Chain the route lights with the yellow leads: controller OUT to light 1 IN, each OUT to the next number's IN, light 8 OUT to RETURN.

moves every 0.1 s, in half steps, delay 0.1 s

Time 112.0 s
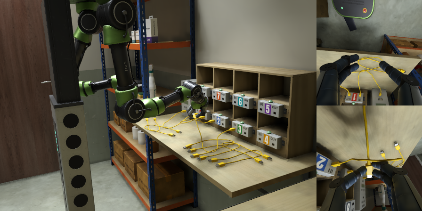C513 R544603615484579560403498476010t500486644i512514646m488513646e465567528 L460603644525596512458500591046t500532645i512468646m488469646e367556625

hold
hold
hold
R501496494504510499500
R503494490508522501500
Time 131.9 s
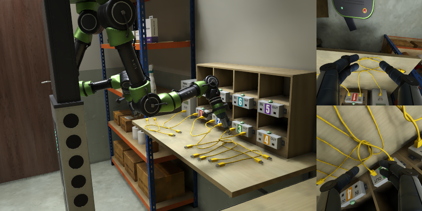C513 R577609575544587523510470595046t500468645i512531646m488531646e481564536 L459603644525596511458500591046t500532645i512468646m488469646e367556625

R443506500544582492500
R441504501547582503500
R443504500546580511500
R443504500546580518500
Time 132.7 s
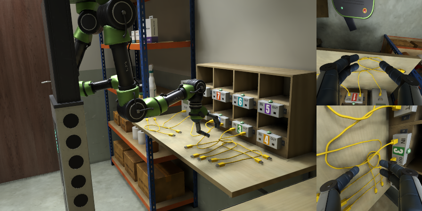C513 R558611575558581511578441522046t500468645i512531646m488531646e467567528 L460603644525596512458500591046t500532645i512468646m488469646e367556625

R444504499543578531500
R444504499540578535500
R446504500537578537500
R447504499531578542500
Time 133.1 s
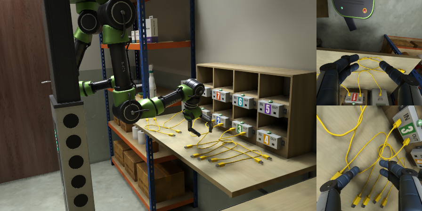C513 R549612576547588508585457470046t500468645i512531646m488531646e462567525 L460603644525596512458500591046t500532645i512468646m488469646e367556625

R448504501524578547500
R450504500515578551500
R453506500508576551500
R458512501497570550500
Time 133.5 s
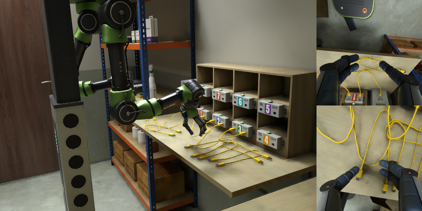C513 R540613576530595506571482432046t500468645i512531646m488531646e459567523 L459603644525596512458500591046t500532645i512468646m488469646e367556625

R467520502488560548500
R480528503484542542500
R491530502480526534500
R497522500485512521500
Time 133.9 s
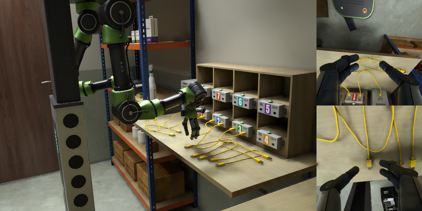C513 R533616576498600497539498408046t500468645i512531646m488531646e463567525 L459603644525596512458500591046t500532645i512468646m488469646e367556625

hold
R499502498
hold
hold
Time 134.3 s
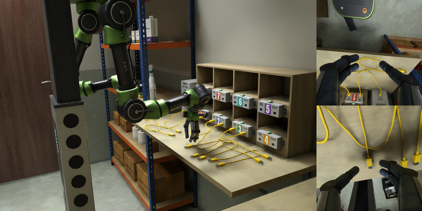C513 R532619576488599491534495406046t500468645i512531646m488531646e467567527 L460603644525596512458500591046t500532645i512468646m488469646e367556625

hold
hold
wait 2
R499512498501496502500t500505500i500495500m500495500
R498524497501492502500
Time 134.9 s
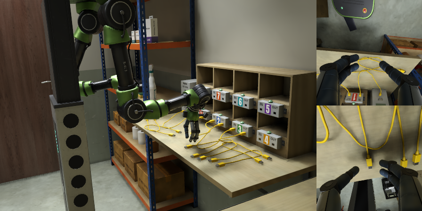C513 R532619576489599491534495406046t500468645i512531646m488531646e467567527 L460603644525596512458500591046t500532645i512468646m488469646e367556625

R499536496500492503500t500505500i500495500
R500538497498494501500t500505500i500495500m500495500
R500534497500496500500t500505500i500495500
R499528498t500505500i500495500m500496500
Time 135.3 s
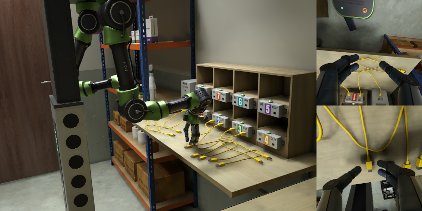C513 R532624576488599490538496408035t500474645i512525646m488526646e468567528 L460603644525596512458500591046t500532645i512468646m488469646e367556625

R497520500t500505500i500495500m500496500
R497512500t500505500i500495500m500496500
R497506500t500505500i500495500m500496500
Rt500505500i500495500m500496500
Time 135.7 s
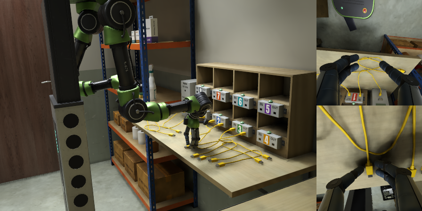C513 R532628576488599490539496408024t500479645i512520646m488522646e468567528 L460603644525596512458500591046t500532645i512468646m488469646e367556625

Rt500505500i500495500m500496500
Rt500505500i500495500m500496500
Rt500505500i500495500m500496500
Rt500499500i500501500m500495500
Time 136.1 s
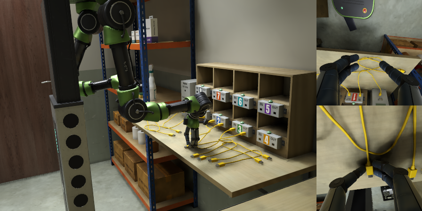C513 R532628576488599491539496408014t500485646i512515647m488517646e468567528 L459603644525596512458500591046t500532645i512468646m488469646e367556625

R499504498t500506498i500495499m500496499
Rt500518491i500486494m500488495
Rt500528485i500478490m500481491
Rt500529483i500475488m500478489
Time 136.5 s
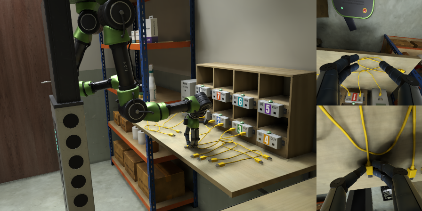C513 R532628576488599490539496408011t500486645i512514647m488515647e468567528 L459603644525596512458500591046t500532645i512468646m488469646e367556625

hold
Rm500478489
Rt500526485
R497500500502500499500
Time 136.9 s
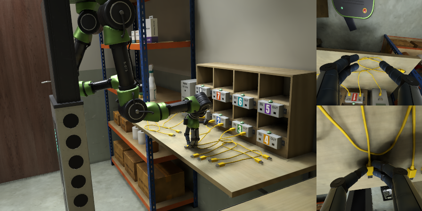C513 R532628576488599490539496408009t500488644i512514646m488514646e468567528 L459603644525596512458500591046t500532645i512468646m488469646e367556625

R497482500507498490500
R498462497516492478500
R508442491520474466500t500524486i500477489m500479490
R520436483518454457500t500519491i500481492m500484493
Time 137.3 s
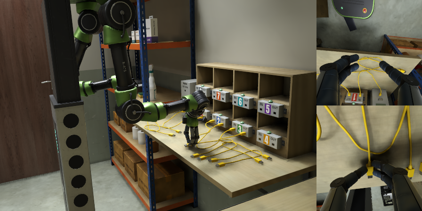C513 R533625576496600495541497409009t500488644i512514646m488514646e465567526 L460603644525596511458500591046t500532645i512468646m488469646e367556625

R535448480510436450500t500518491i500482492
R544468475502426449500t500520490i500480491m500483492
R551486475490420450500t500519491i500482492m500484493
R555492474479418451500
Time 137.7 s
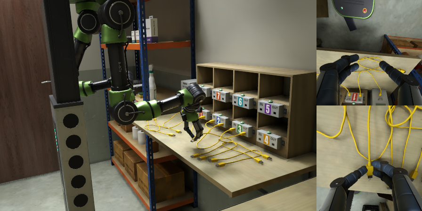C513 R539617572525597505569486429009t500488644i512514646m488514646e459567523 L459603644525596512458500591046t500532645i512468646m488469646e367556625

R558496475470418455500
R560496473462418461500
R561496472456420468500t500521490i500479491m500482492
R561496472451420471500t500524487i500477489m500480490
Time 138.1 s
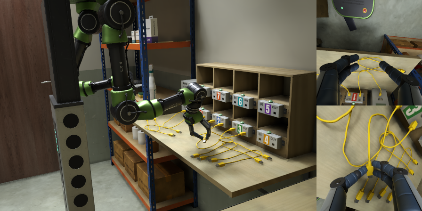C513 R550616568546589506586457474009t500488644i512514646m488514646e461567524 L460603644525596512458500591046t500532645i512468646m488469646e367556625

R561496472448420474500t500527485i500475488m500477489
R561498472448420476500
R561496472447418479500t500526485
R561496472448418484500
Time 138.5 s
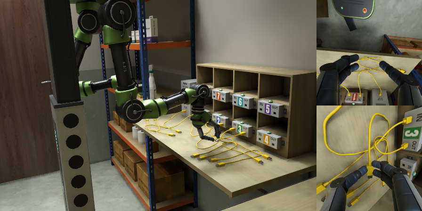C513 R561615563557582505578445530009t500488644i512514646m488514646e466567526 L460603644525596512458500591046t500532645i512468646m488469646e367556625

R563494471448416491500
R563494471449418498500
R563494471451416511500
R563494474454418519500
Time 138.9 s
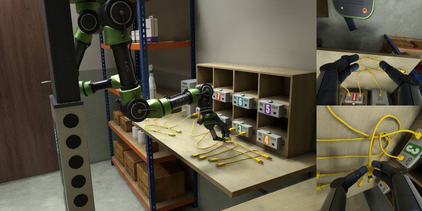C513 R570615558557581509553455572009t500488644i512514646m488514646e470567529 L460603644525596512458500591046t500532645i512468646m488469646e367556625

R563492474460418530500
R561494475464416536500
R564494473471414539500
R568496475478412534500
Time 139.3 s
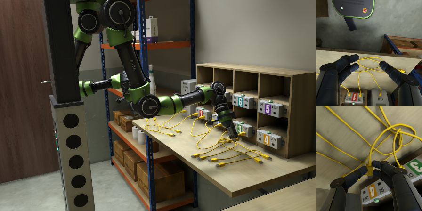C513 R582614553535593512509484598009t500488644i512514646m488514646e482564532 L460603644525596512458500591046t500532645i512468646m488469646e367556625

R573500481486416525500
R577504490492422513500
R572508504498444507500
R561512512500466500500
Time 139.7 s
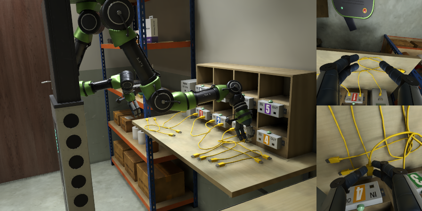C513 R595615551513598516463490592009t500488644i512514646m488514646e496559534 L460603644525596512458500591046t500532645i512468646m488469646e367556625

R538508514
hold
Rt500523488i500476488m500479490
Rt500518492i500481491m500483492
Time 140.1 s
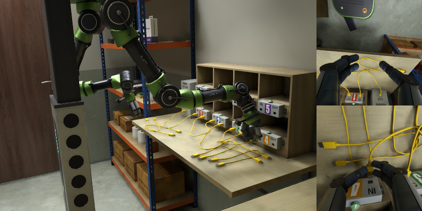C513 R602616552512598517454490588009t500488644i512514646m488514646e504556535 L460603644525596512458500591046t500532645i512468646m488469646e367556626

Rt500517493i500481492m500484493
hold
Rt500518492
hold
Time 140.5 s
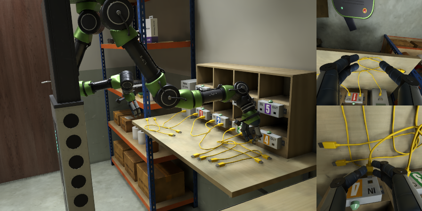C513 R601616552512598517454490588009t500487645i512514646m488514646e503556535 L460603644525596512458500591046t500532645i512468646m488469646e367555626

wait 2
R505498504497496502500
R512496506492494503500
R519496509
R516498508496496501500
